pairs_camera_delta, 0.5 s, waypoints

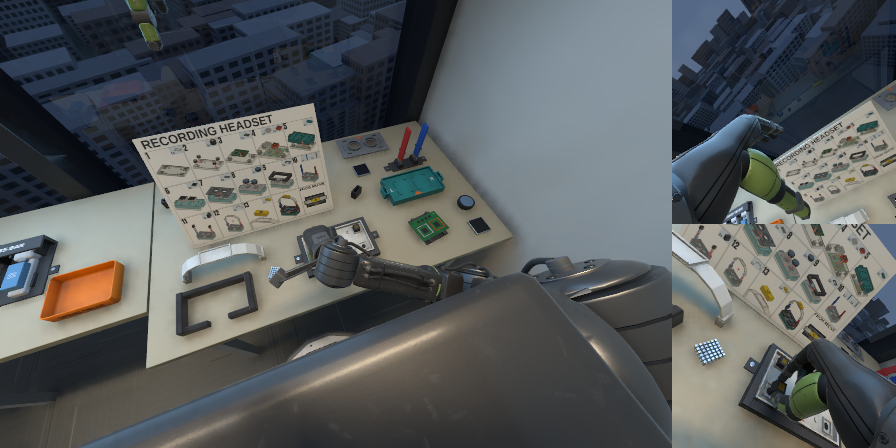R -51 81 626, -1 48 88, -34 -83 45, 6, tips 15 30 124, 16 59 125, 7 44 65, -10 41 58, -22 41 53. L -230 -259 305, 0 53 85, 34 80 -50, 96, tips 15 12 123, 21 -106 124, 4 -106 125, -13 -107 122, -28 -104 102. Base. Head -20 58. Camera 622, 0 -53 -85

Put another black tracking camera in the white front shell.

R: position x=-1 y=+3 z=+6 rotation rx=+0.0 ry=+1.5 rz=+1.4 grip=-6 thumb thumb_x=+1 thumb_y=+7 thumb_z=-2 index index_x=+1 index_y=-7 index_z=-2 middle middle_x=+0 middle_y=+0 middle_z=+0 ring ring_x=+0 ring_y=+0 ring_z=+0 little little_x=+0 little_y=+0 little_z=+0 | L: position x=+0 y=+0 z=+0 rotation rx=-0.1 ry=+0.0 rz=+0.0 | base forward=+0 left=+0 turn_left=+0.0
